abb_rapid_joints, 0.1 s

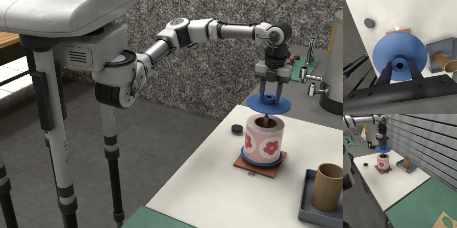R joints -80 103 81 96 -104 -98 -101, 680 263 262, -1 -1 -100, 99 -11 -1, 41. Torso joints 643. Base. Camera 755 -974 867, -28 82 -49, 94 33 0
MoveAbsJ [-80.4,102.8,80.6,96.1,-104.3,-98.1,-101.2], vmax, fine, tool0;
g_MoveTo 41.4;
Set_torso [642.5];
Set_base [0.0,0.0,0.0];

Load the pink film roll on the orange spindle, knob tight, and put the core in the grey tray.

MoveAbsJ [-80.6,101.8,81.2,96.8,-103.3,-97.4,-101.6], vmax, fine, tool0;
g_MoveTo 31.4;
Set_base [-0.1,-0.1,0.0];
